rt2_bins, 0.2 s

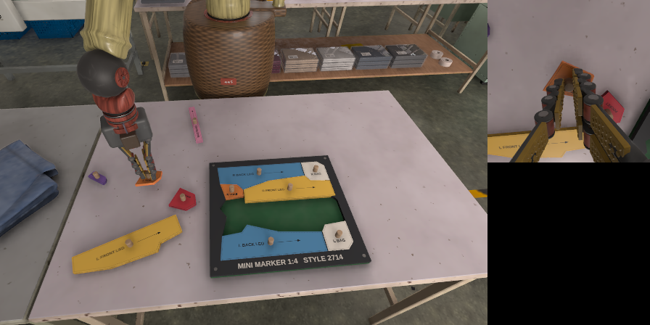R 660 -198 873, 0 0 -100, -39 92 0, 11. Base. Camera 1087 53 1401, -65 1 -76, 0 100 1

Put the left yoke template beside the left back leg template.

0 140 149 140 128 128 130 255 128 128 128
